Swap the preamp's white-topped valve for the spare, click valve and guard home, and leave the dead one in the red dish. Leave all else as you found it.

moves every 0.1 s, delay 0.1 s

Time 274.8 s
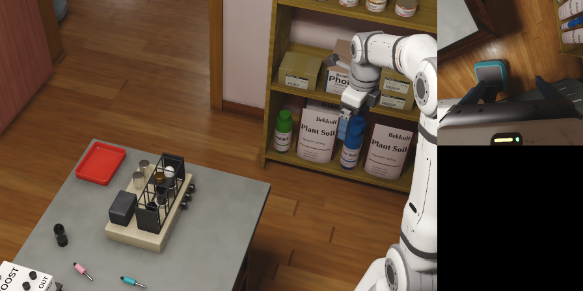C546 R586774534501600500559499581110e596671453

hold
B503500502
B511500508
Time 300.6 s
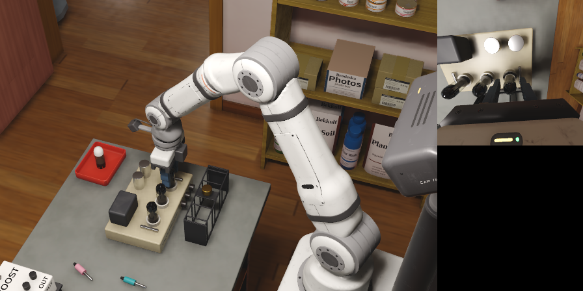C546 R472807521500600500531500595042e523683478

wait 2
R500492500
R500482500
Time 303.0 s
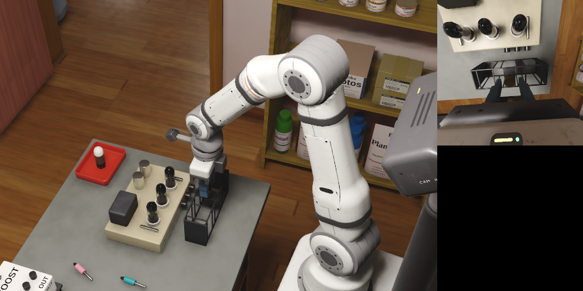C546 R495801506500600500531500595036e541672465

hold
R500501500
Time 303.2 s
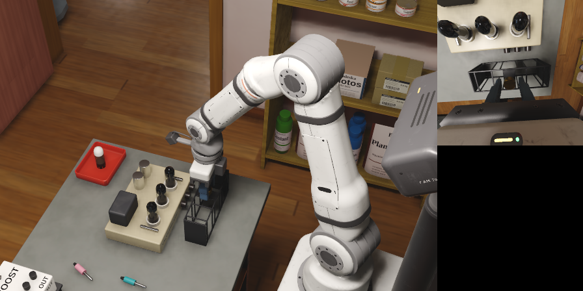C546 R495803506500600500531500595036e540673466

R500500500500500500464
hold
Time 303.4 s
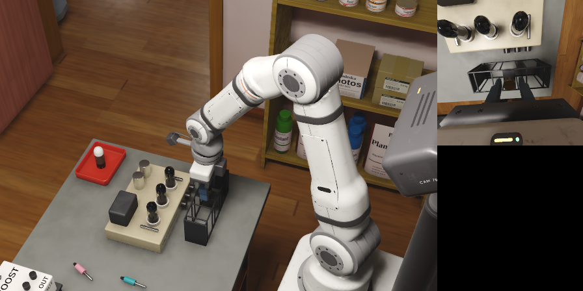C546 R495803506500600500531500595036e540673467

hold
hold
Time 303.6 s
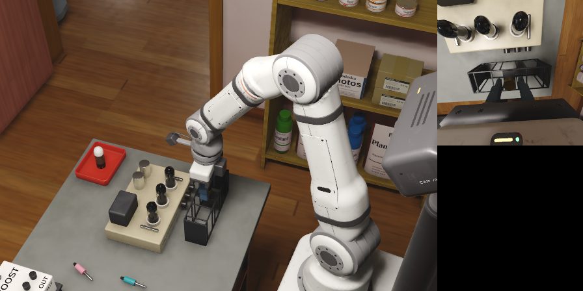C546 R495803506500600500531500595030e540673467

hold
hold
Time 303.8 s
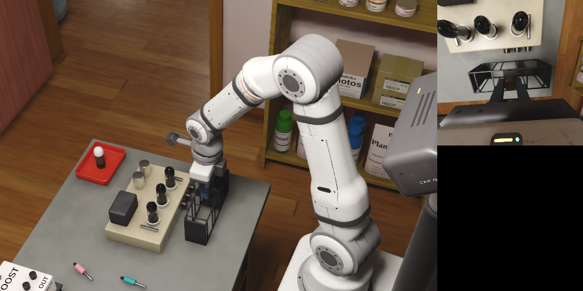C546 R495803506500600500531500595024e540673467

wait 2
R500492500
R500482500
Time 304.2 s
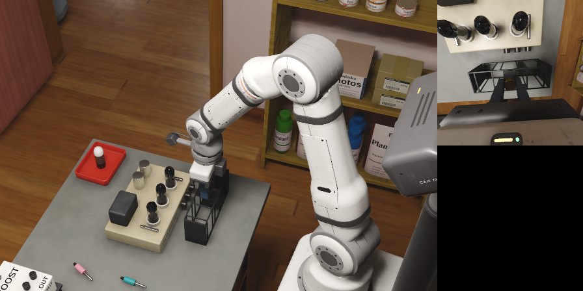C546 R495803506500600500531500595024e540673467

R500469500
R499459499
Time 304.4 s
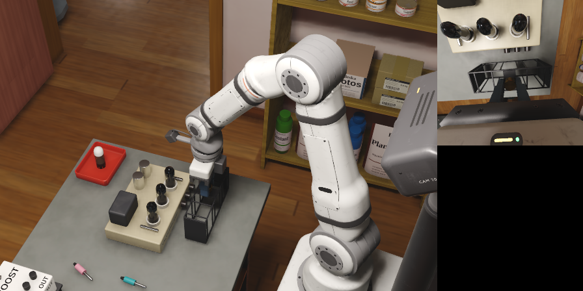C546 R495800506500600500531500595024e542672465

R492454500
R484455500
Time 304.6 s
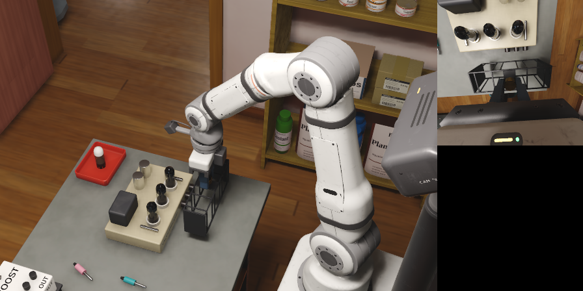C546 R495791506500600500531500595024e547670460

R474459501
R467463502
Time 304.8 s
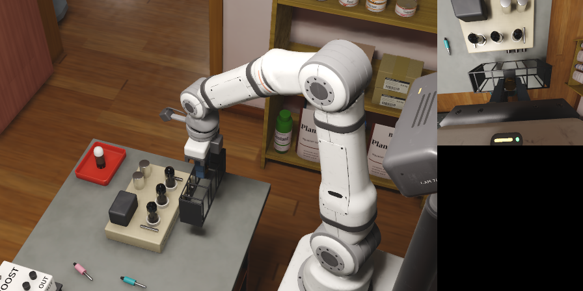C546 R492781506500600500532500595024e550669457

R462469502
R460475501
